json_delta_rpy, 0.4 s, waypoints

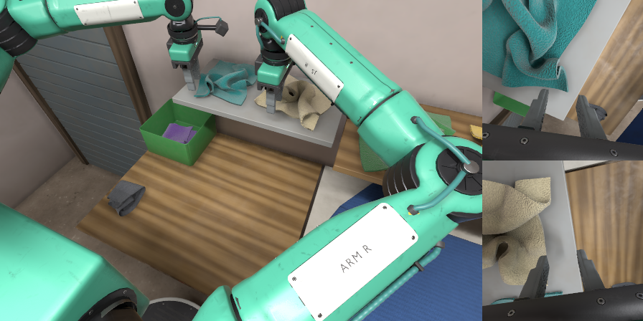R 630 -187 424, 11 -1 -99, -99 0 -11, 39. L 642 50 419, 10 2 -100, -97 -23 -10, 38. Base. Camera 119 -328 808, 60 27 -75, 41 -91 -1

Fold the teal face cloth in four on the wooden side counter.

{"right": {"position": {"x": -0.3, "y": -0.1, "z": 0.2}}, "left": {"position": {"x": 7.9, "y": -2.6, "z": -32.7}, "rotation": {"roll": -0.3, "pitch": -0.1, "yaw": 9.3}}, "base": {"forward": -0.2, "left": -0.1, "turn_left": 0.0}}
